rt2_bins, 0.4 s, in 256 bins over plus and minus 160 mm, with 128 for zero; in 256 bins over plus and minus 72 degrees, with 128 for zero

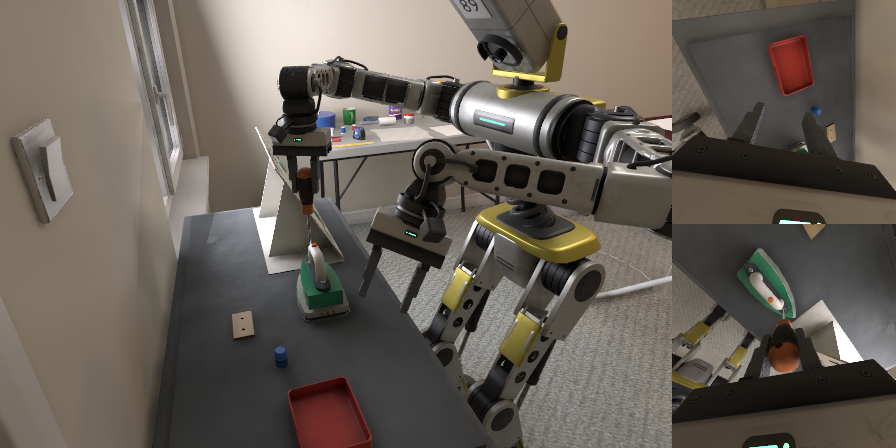R 499 -107 248, 0 0 -100, 80 -60 0, 33. L 507 240 191, 41 2 -91, 74 -59 32, 54. Base. Camera 783 717 574, -35 -83 -43, -91 41 -4

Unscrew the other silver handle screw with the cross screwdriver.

0 129 127 128 128 128 45 254 128 128 128 128 128 128 130 128 128 128
